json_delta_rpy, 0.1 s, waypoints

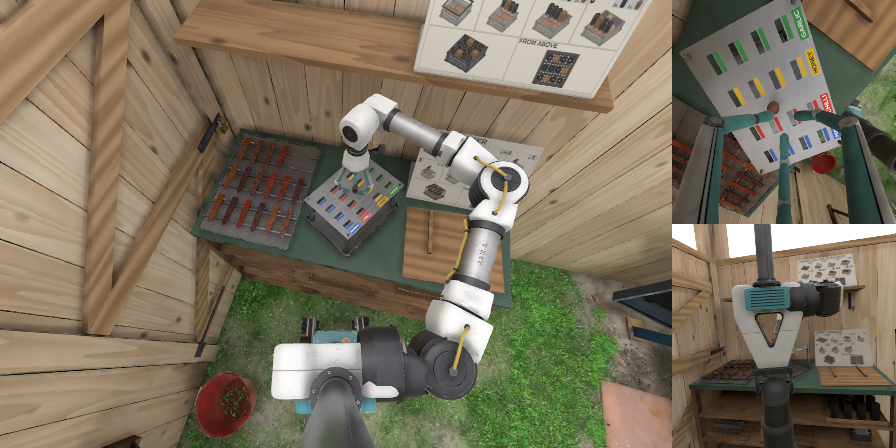R 562 -74 238, -2 -2 -100, -99 16 2, 35, tips 0 -24 199, 21 12 199, -20 12 199. Base. Camera 43 -7 1085, 41 0 -91, -1 -100 0

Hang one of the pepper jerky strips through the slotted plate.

{"arm": {"position": {"x": -45.5, "y": 11.9, "z": 7.3}, "rotation": {"roll": 0.1, "pitch": 0.0, "yaw": -29.3}, "thumb": {"thumb_x": 0.0, "thumb_y": -0.5, "thumb_z": 0.0}, "index": {"index_x": 0.9, "index_y": 0.4, "index_z": 0.2}, "middle": {"middle_x": -0.4, "middle_y": 0.1, "middle_z": 0.1}}, "base": {"forward": 0.1, "left": -0.2, "turn_left": 0.1}}
